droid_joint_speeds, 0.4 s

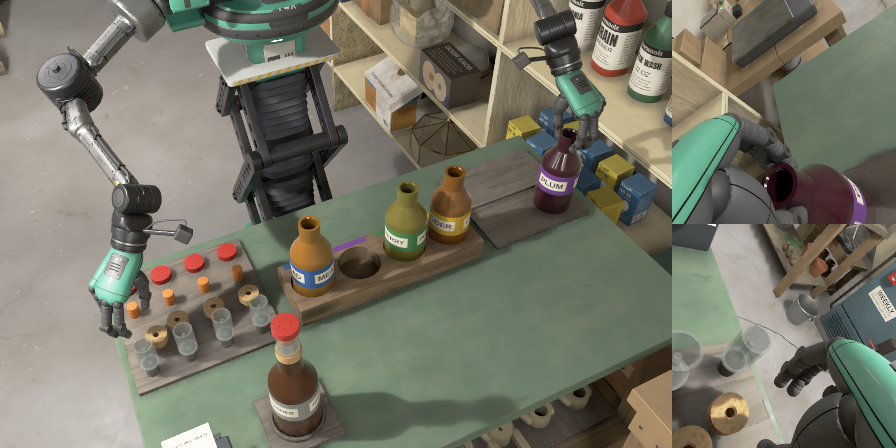R joints 50 62 -54 80 37 -69 70, 551 -493 83, -1 -1 -100, 66 -75 0, 48, tips 15 15 124, 24 79 125, 6 78 125, -10 40 66, -22 39 60. L joints 85 69 -87 87 -112 54 -146, 580 408 184, 0 -1 -100, -99 -15 0, 30, tips 15 -24 124, 24 -68 125, 6 -69 125, -9 -40 58, -21 -39 53. Torso joints 343. Base. Camera 1367 -437 1043, -65 27 -71, 41 91 -3

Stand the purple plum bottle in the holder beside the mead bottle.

[-0.01, 0.01, 0.00, 0.01, 0.00, 0.00, 0.00, 0.49, 0.000, 0.000, 0.000, 0.000, 0.000, 0.000, 0.000, 0.000, 0.000, 0.000, 0.000, 0.000, 0.000, 0.000, 0.000, 0.05, 0.01, 0.03, 0.03, 0.02, 0.07, -0.02, 0.84, 0.000, 0.000, 0.000, 0.000, 0.000, 0.000, 0.000, 0.000, 0.000, -0.002, -0.002, -0.003, -0.001, -0.003, -0.003, 0.000, 0.000, 0.000, 0.000]
